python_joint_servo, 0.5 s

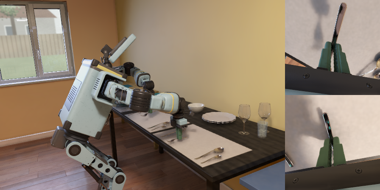R joints 93 88 -78 115 -98 75 28, 392 -474 33, 2 0 -100, -1 -100 0, 6. L joints 133 11 -113 103 -82 68 116, 440 1 71, 0 0 -100, 46 -89 0, 8. Torso joints 361. Base. Camera -304 -1546 566, 40 89 -21, 91 -42 -7
right.servo_j([1.618, 1.538, -1.363, 1.999, -1.705, 1.312, 0.483])
right.gripper.move(0.006)
left.servo_j([2.314, 0.185, -1.967, 1.791, -1.436, 1.181, 2.020])
left.gripper.move(0.008)
torso.move(0.361)
base.move(0.000, 0.000, 0.000)

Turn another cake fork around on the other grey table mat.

right.servo_j([1.644, 1.519, -1.299, 2.086, -1.689, 1.404, 0.022])
right.gripper.move(0.000)
left.servo_j([2.312, 0.295, -1.966, 1.893, -1.477, 1.193, 1.308])
left.gripper.move(0.000)
